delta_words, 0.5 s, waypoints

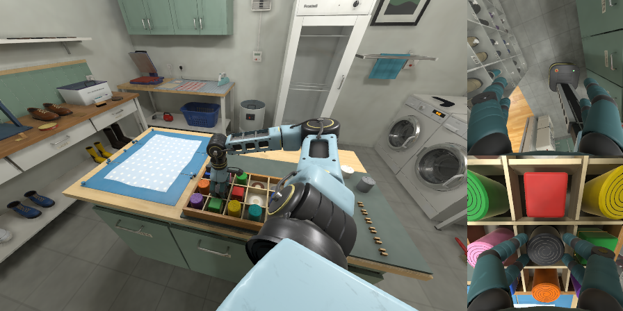R -53 522 432, 0 100 0, -22 0 -98, 51, tips 19 -33 131, 19 34 131, -19 34 131, -19 -33 131. L -432 244 -149, 0 100 0, 54 0 84, 112, tips 19 66 131, 19 -66 131, -19 -66 131, -19 66 131. Base. Head -57 38. Camera 583, 0 62 78, 100 0 0

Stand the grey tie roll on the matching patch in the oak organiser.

R up 52 near 1 open 1t500500500i500501500m500501500r500499500 L right 0 E500500
